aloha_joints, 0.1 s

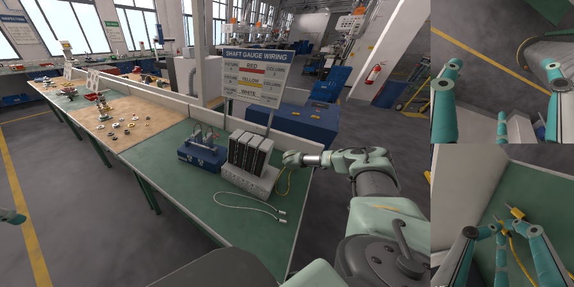R joints 70 69 -110 71 42 -54 -55, 494 -733 39, 38 -67 -64, -31 56 -77, 8, tips 0 -8 145, 13 5 146, -13 5 146. L joints 125 65 -103 112 -115 127 -88, 400 354 358, 0 0 -100, 0 -100 0, 142, tips 0 82 147, 71 -41 147, -71 -41 147. Torso joints 455. Base. Head -24 37. Camera 105 -37 656, 73 -33 -60, -41 -91 0
[2.186, 1.133, -1.804, 1.957, -1.999, 2.219, -1.528, 1.00, 0.000, 0.082, 0.147, 0.071, -0.041, 0.147, -0.071, -0.041, 0.147, 1.216, 1.203, -1.923, 1.232, 0.734, -0.941, -0.966, 0.06, 0.000, -0.008, 0.145, 0.013, 0.005, 0.146, -0.013, 0.005, 0.146, 0.455, 0.000, 0.000, 0.000, -0.425, 0.638]

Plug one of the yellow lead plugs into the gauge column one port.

[2.186, 1.134, -1.804, 1.959, -1.999, 2.220, -1.528, 1.00, 0.000, 0.082, 0.147, 0.071, -0.041, 0.147, -0.071, -0.041, 0.147, 1.256, 1.277, -1.905, 1.401, 0.773, -1.093, -0.905, 0.00, 0.000, -0.005, 0.144, 0.004, 0.002, 0.142, -0.004, 0.002, 0.142, 0.455, 0.000, 0.000, 0.000, -0.425, 0.638]
